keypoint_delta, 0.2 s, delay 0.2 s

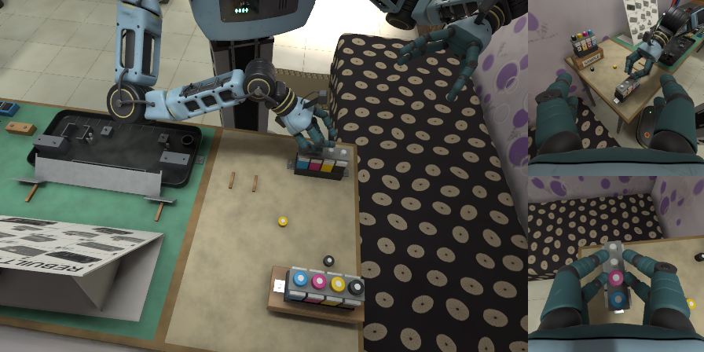R 166 545 426, 73 66 -18, -23 0 -97, 16, tips 19 -16 131, 19 16 131, -19 17 131, -19 -18 131. L 358 388 489, -73 41 -55, -61 -1 79, 112, tips 19 66 131, 19 -66 131, -19 -66 131, -19 66 131. Base. Camera 679, 3 86 51, 100 -3 0

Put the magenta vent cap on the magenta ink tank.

R499508500502500504500500495t500500500i500500500m500491497r500509497 L500500500500500500500500500 B500500500
